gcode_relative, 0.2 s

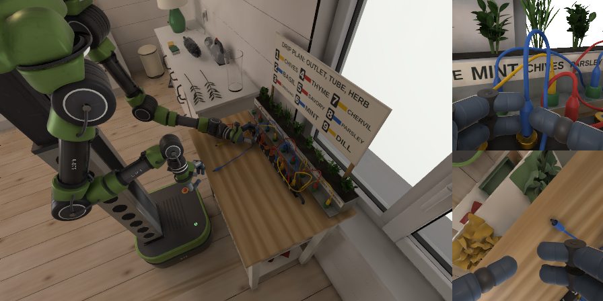R 270 -210 841, 44 22 -87, 52 72 45, 18, tips 0 -18 129, 12 17 130, -12 17 130. L 624 -67 818, 96 -27 -3, -27 -96 -11, 3, tips 0 10 126, 12 -11 130, -12 -11 130. Base. Camera 244 -739 1608, 18 62 -77, 92 -38 -9

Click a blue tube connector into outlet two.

T1 G91 G1 X-0.3 Y0.1 Z0.1 A0.0 B0.0 C0.0 S17.2
T2 G91 G1 X-0.3 Y0.0 Z-4.4 A0.4 B0.1 C0.4 S0.0
